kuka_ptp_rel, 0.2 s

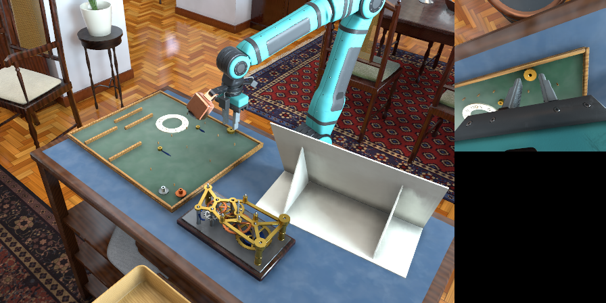R joints 24 -16 124 0 72 -14, 441 -167 51, 1 0 -100, 17 99 1, 35. Base. Camera 1415 454 820, -66 -43 -61, -56 83 3

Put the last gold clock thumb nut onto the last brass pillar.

PTP_REL {A1 0.08, A2 0.26, A3 1.29, A4 0.00, A5 -1.54, A6 -0.09}
